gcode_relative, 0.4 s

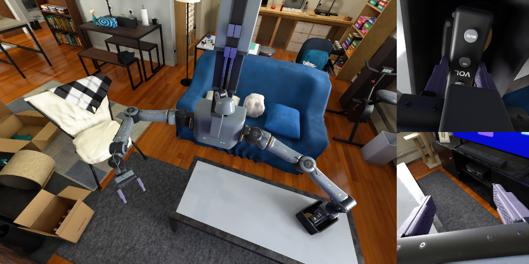R 587 -315 404, 55 78 -31, 82 -57 0, 94. L 238 832 93, 0 0 -100, -74 -68 0, 44. Base. Camera 851 68 1310, -66 -16 -74, -29 96 5

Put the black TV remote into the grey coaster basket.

T2 G91 G1 X0.5 Y-0.1 Z-16.2 A0.0 B0.0 C0.0 S66.3
